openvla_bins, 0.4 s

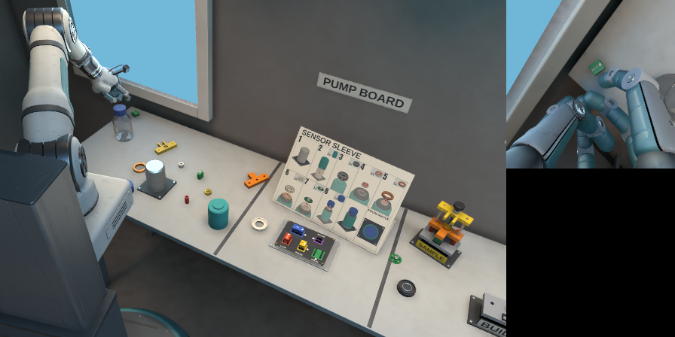R -504 -271 1594, 29 43 86, -64 76 -16, 15, tips 0 28 100, 28 -9 147, 5 -7 132, -5 -8 131, -28 -9 147. Base. Camera 1754, 6 -74 -67

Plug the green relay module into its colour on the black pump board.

144 140 149 120 119 133 26 128 128 128 128 128 128 132 128 130 125 128 130 128 128 128 128 128 128
